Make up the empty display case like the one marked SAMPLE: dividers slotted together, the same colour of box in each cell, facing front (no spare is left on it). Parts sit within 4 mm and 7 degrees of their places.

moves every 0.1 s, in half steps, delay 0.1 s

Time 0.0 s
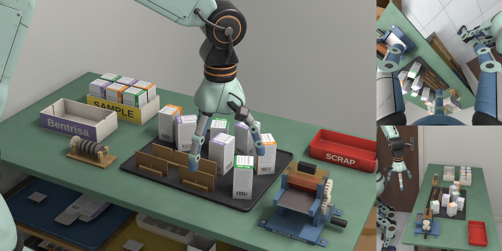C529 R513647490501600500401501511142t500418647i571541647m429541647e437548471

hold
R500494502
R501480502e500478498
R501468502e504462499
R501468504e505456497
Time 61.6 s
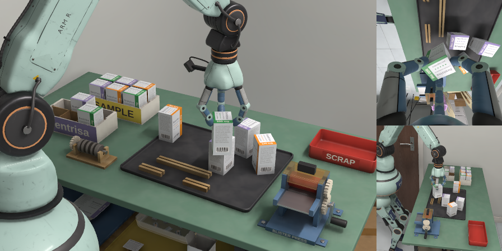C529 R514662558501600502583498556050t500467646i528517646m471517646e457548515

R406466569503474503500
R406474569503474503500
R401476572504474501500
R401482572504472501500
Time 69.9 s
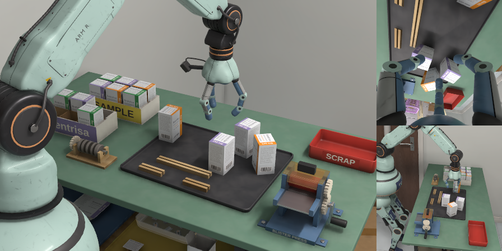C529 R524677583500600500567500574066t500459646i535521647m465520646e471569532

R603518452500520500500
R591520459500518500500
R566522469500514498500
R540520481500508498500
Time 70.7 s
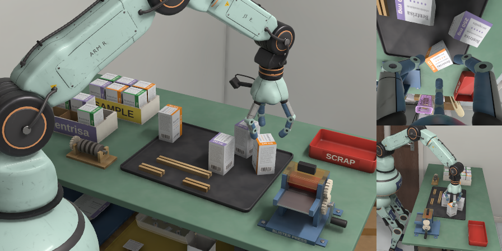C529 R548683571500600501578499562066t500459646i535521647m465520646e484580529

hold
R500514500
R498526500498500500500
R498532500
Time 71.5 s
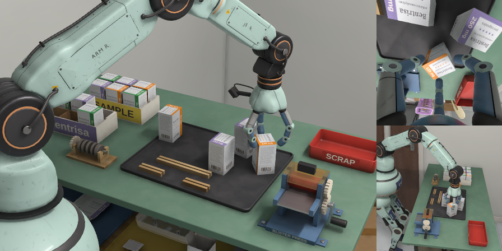C529 R548689571500600500578500562066t500459646i535521647m465520646e485583530

hold
Rt500511501i490494500m510494501
hold
Rt500511500i490494500m510494500
Rt500502499i496497499m504498499
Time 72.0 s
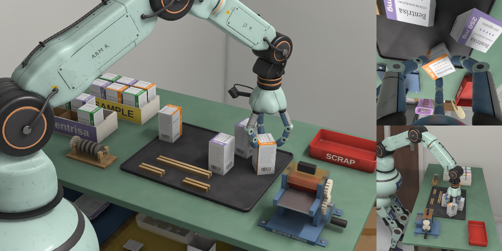C529 R548689571501600500578500562052t500467647i529517647m470517648e485583530

Rt500505497i492495496m508496496
Rt500508497i488493495m512493495
R500490500t500509497i489494496m511494496
R500472500
R500446500
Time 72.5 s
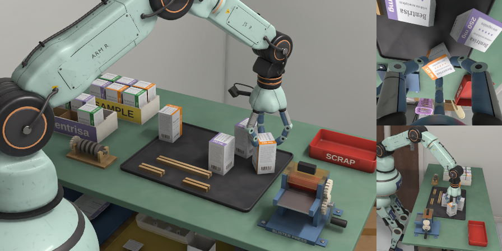C529 R548687571501600500578500562050t500467646i528516646m471517646e484582530

R500418500
R488404507500496498500m510494497
R463412517500490498500
R434426531500486498500
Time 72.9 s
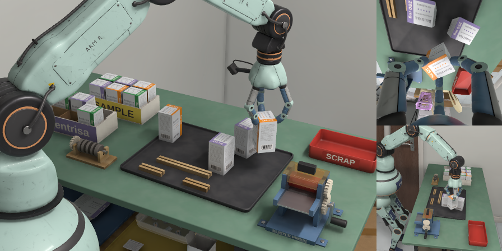C529 R544669573502600500576498565050t500467646i528516646m471517646e478571527

R409438541500480498500
R396452546499476498500
R389464548499474498500
R388474550499474498500
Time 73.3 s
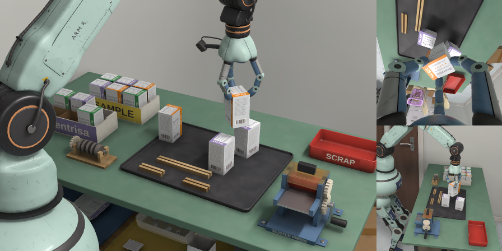C529 R523658583504600501564497577050t500467646i528516646m471517646e463559528

R386480551500474498500
R386484551500474498500
R384488551499474498500
R383492553499474498500m509493497
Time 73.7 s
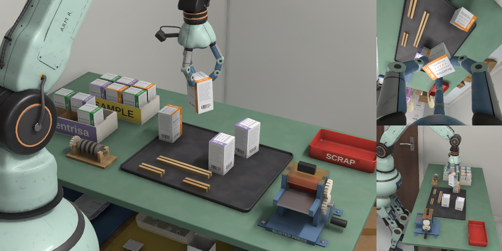C529 R498654594507600501548495588050t500467646i528516646m471517646e450553529

R384494551499472498500
R386498549499472498500
R386500549499474498500
R386502551499474498500
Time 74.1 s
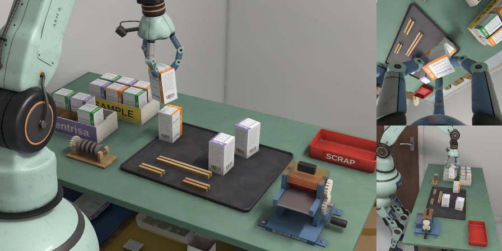C529 R473654606510599502529496596050t500467646i528517646m471516646e440552533

R386506551499474496500
R386512551499474496500
R386516551499474498500
R388522550499474498500
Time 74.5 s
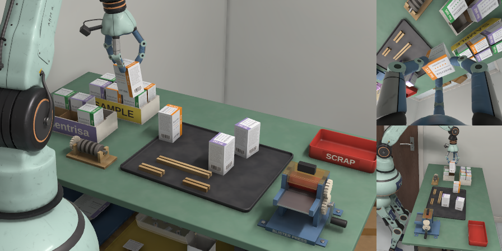C529 R449656617513599502509496600050t500467646i528517646m471516646e430555539

R396530546499476498500
R416534537499480498500
R447534524500488500500
R477526511500494500500
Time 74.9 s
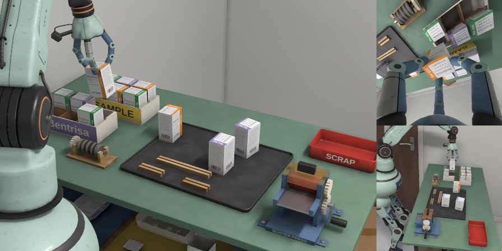C529 R431663626515599503495498600050t500467646i528517646m471516646e423561547

hold
hold
Ri491493497
hold
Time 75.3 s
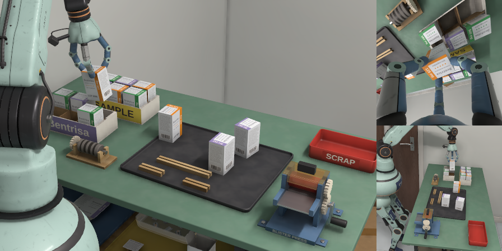C529 R430664626515599503494498600050t500467646i528516646m471516646e422561548

R500508498
R500522498
R500534498
R500540498
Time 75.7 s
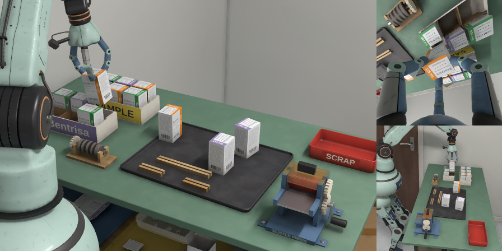C529 R430669626515599503494498600050t500467646i528516646m471516646e422563549

R500538500502500500500
R500532500
R500522498
R500514500
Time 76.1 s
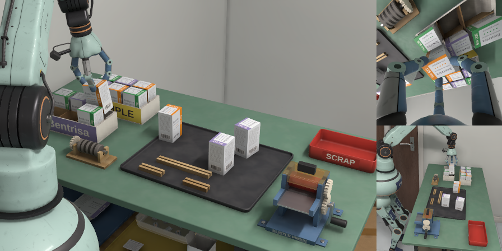C529 R430676626514599504494497600050t500467646i528516646m471516646e422565551

R500508500
R498504500
R496502499
R494500499
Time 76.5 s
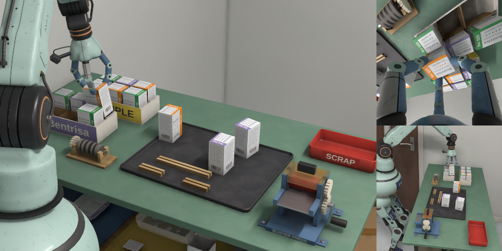C529 R430677626514599504494497600050t500467646i528516646m471516646e422566552

R496502499
R498506500
R504512501499500504500
R510518502498500510500
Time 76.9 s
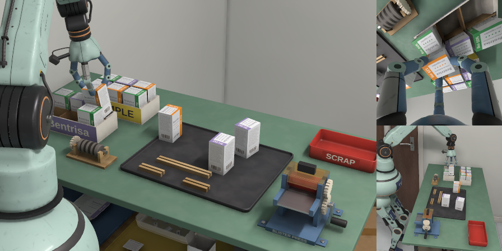C529 R430678625513599503494497600050t500467646i528516646m471516646e422567552

R514522503497500514500
R516526504496500516500
R514526503497500514500
R507526504498500508500
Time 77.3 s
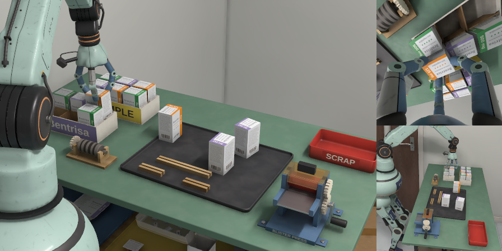C529 R432684626503600501494500600050t500467646i528516646m471516646e427571555

R501520502499500504500
hold
hold
hold
hold
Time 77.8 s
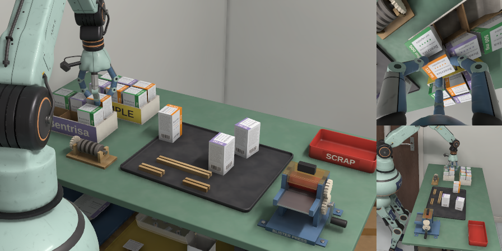C529 R432686627502600500494500600050t500467646i528516646m471516646e427572557

R500500500t500504499i495497499m505496499
Rt500499500i499500500m501500500
Rt500498500i502501500m498501500
Rt500496500i504502500m496502500
Rt500494500i507504500m494504500
hold
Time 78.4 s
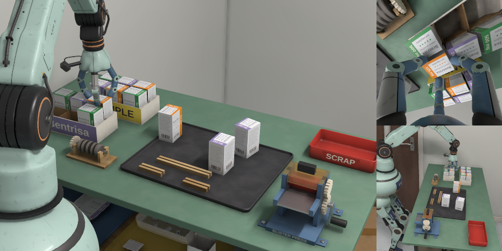C529 R432686627502600500494500600059t500462647i532518647m467518647e427572557

hold
Rm499501500
R500492500
R500478500
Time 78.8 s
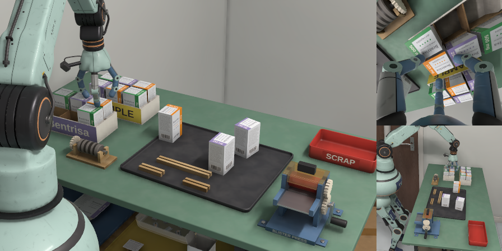C529 R432686627502600500494500600066t500459647i535520647m464520647e427572556

R507468498500502500500
R520470495500506502500
R544476489500514502500
R575482482500522500500
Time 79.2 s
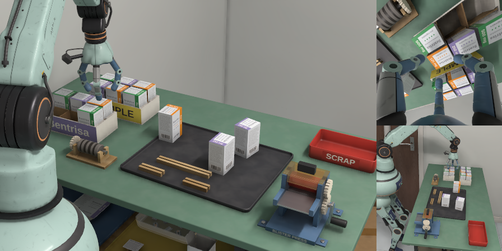C529 R437679625501600500499500600066t500459647i536520647m464520647e430569553

R599488476500528500500
R610492474500532500500
R612494473500534500500
R613498471500534500500
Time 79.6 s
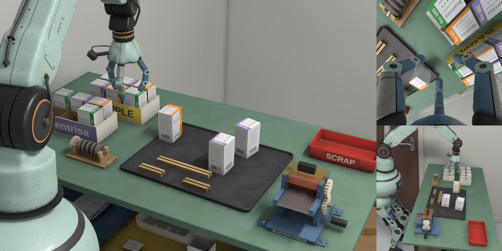C529 R460677619500600500522500598066t500459647i536520647m464520647e440567550

R613506471500534500500
R604514473500532500500
R582520479500526498500
R552524489500516498500
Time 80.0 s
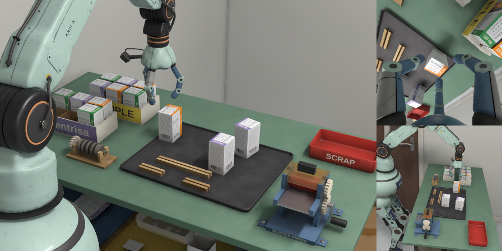C529 R482680613500600501544499590066t500459647i536520647m464520647e451569548

R524520496
R507508498500502500500
R500502498
hold
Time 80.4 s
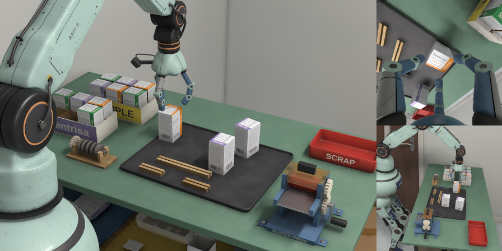C529 R485682612500600501547499588066t500459647i536520647m464520647e453571548

hold
R501514502
R501528502499500498500
R501534502
R500528502
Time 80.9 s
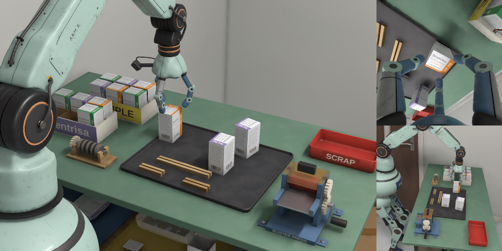C529 R485686613501600500547500588066t500459647i536520647m464520647e453574550

R500518500
hold
hold
hold
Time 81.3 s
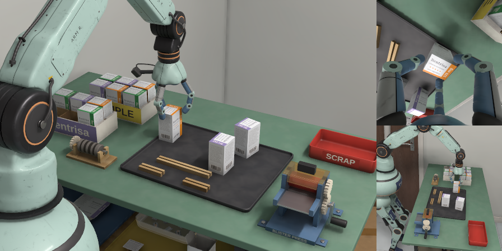C529 R485689613501600500547499588066t500459647i536520647m464520647e453575551

Rt500512500i490494500m511494500
hold
Rt500511500i490494500m510494500
Rt500501499i497499499m503498499
Rt500504498i493496497m507496497
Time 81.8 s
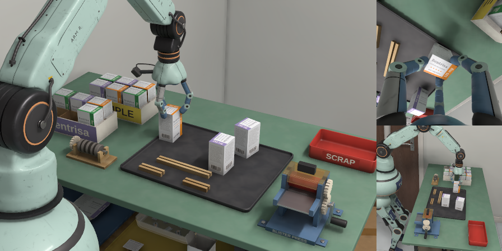C529 R485689613501600500547499588052t500467647i529517647m471517648e453575551

Rt500507497i490494496m511494495
R500490500i490495496
R500474500m509495497
R487452501500508500500
R468428504500522502500
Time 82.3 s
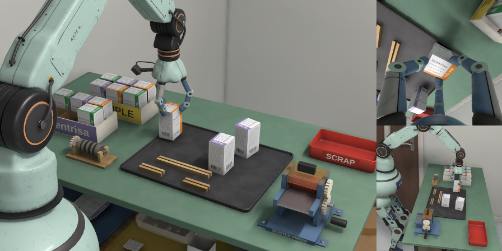C529 R485686613501600500547499588050t500468646i529516646m472516646e452572549

R442416508499538504500
R418424512499552504500
R401438514497562505500
R391450514496570507500
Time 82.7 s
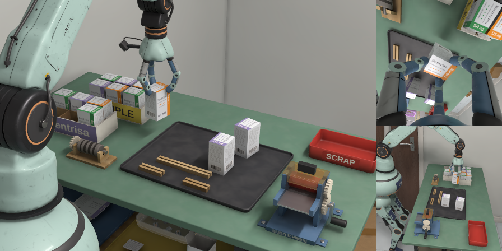C529 R471669615499600500573501569050t500468646i529516646m471516646e443563545

R387462515494572507500
R385470514495574505500
R383478516493576504500
R383486516492576506500
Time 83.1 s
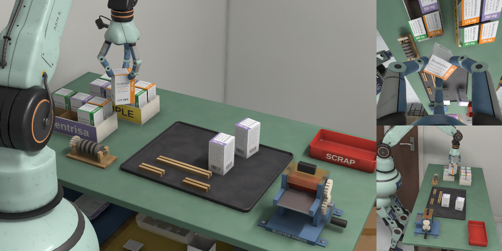C529 R446661618494600499598506521050t500468646i529516646m471516646e433559544

R387496515492574506500
R389506513493572504500
R411514510493560504500
R442520508495538503500
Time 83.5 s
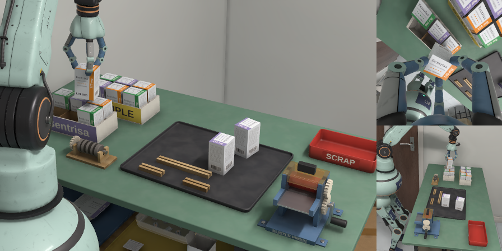C529 R421661622490599497594509468050t500468646i529516646m471516646e424560547

R472518503498520501500
R491508502
hold
hold
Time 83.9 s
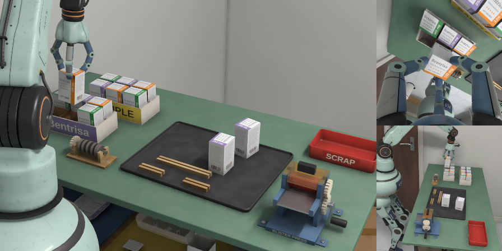C529 R416664623489599497589509455050t500468646i529516646m471516646e423562548

R500514498499500504500
R500530498
R502540499i492495498m510496497
R500542500
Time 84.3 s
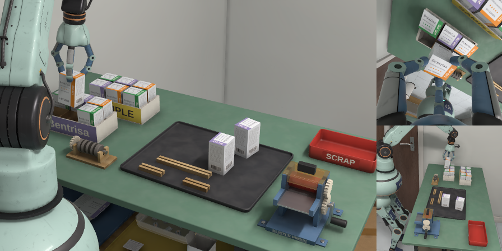C529 R416668622487599497589510455050t500468646i529516646m471516646e424564550

R500536500
R500526500
R500516500
R500512500
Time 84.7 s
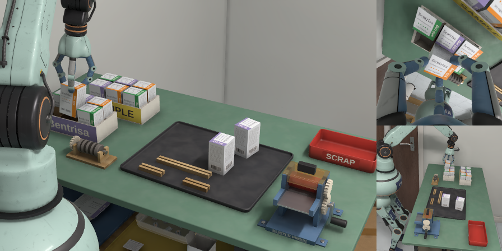C529 R416675622487599497589510455050t500468646i529516646m472516646e424566552

R502508500
R506504501
R504504501
R500508500
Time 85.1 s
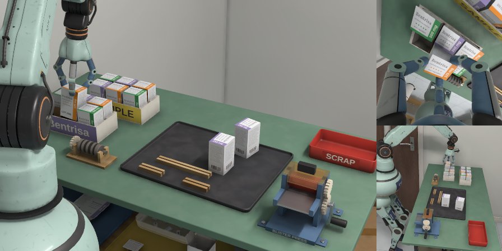C529 R416677623487599497589510455050t500468646i529516646m472516646e424567553

R494514499501500494500i490496497m508495497
R488520497503500488500
R483524496503500486500
R485528494503500486500
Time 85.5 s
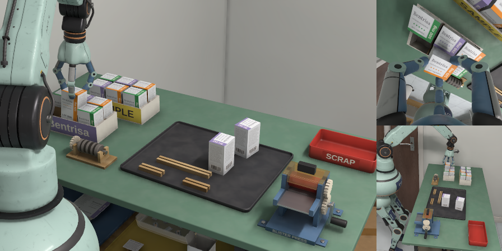C529 R415681622492600498589506455050t500468646i529516646m472516646e421568553

R488528497503500488500
R490524499502500492500
R494514500
hold
